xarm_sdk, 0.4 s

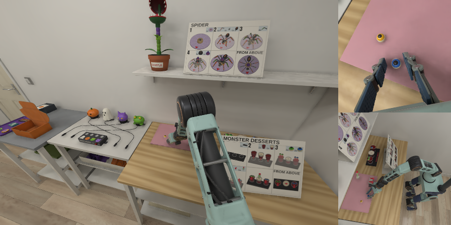R 669 181 39, 55 25 -79, 41 -91 0, 43. Base. Head 5 31. Camera 10 143 697, 85 7 -52, 9 -100 0
arm.set_servo_cartesian([668.7, 180.8, 39.0, -179.7, -37.3, 23.9])
arm.set_gripper_position(267)
base.move(0.0, 0.0, 0.0)
head.move(4.9, 31.1)

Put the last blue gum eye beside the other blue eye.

arm.set_servo_cartesian([670.0, 180.8, 35.7, -179.6, -37.2, 23.8])
base.move(0.0, -0.1, 0.0)
head.move(4.9, 31.0)
